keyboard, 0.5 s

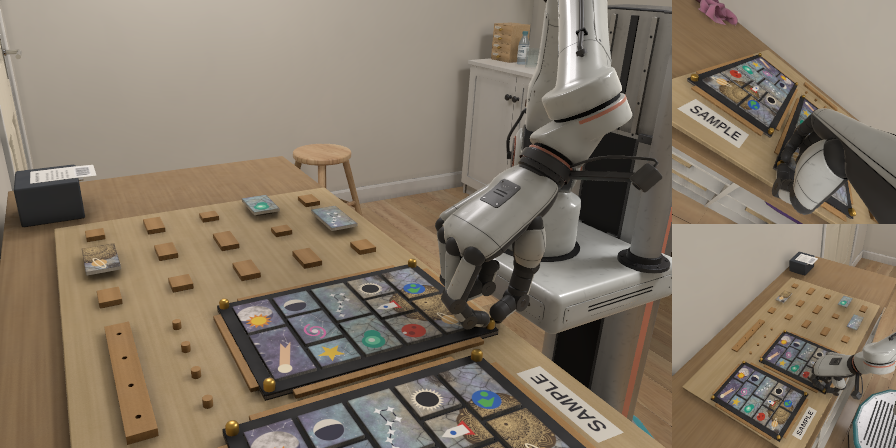R 188 415 661, 0 100 0, -91 0 -41, 0, tips 24 53 155, 26 80 157, 9 62 97, -14 57 87, -30 57 78. Base. Camera 442, 0 39 92, 100 0 0

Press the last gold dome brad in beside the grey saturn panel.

> f5 thumb 3 19 -13 index 4 -17 -13 middle 0 1 -6 ring 0 1 -4 little -1 2 -5
